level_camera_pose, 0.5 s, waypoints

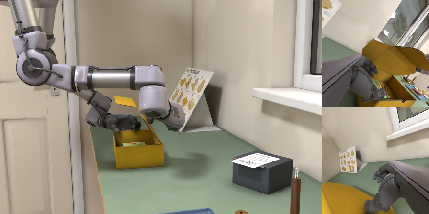R 1 235 1180, -35 53 77, 91 0 41, 57, tips 16 8 124, 24 80 126, 5 80 125, -11 40 66, -27 38 60. L -133 300 1349, 21 24 -95, -97 17 -17, 44, tips 19 -17 125, 23 -76 125, 5 -76 125, -11 -40 66, -27 -37 60. Base. Camera 1180, 0 16 99, 100 1 0
R500559545465553577591500541057t500500500i500500500m500500500r500500500l500500500 L467575587521524405403517483044t500500500i500500500m500500500r500500500l500500500 B500500500

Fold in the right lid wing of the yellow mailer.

R501560534465553577591500542058t497500501 L466578587522525406403517482051t482505498m500499500r500501500
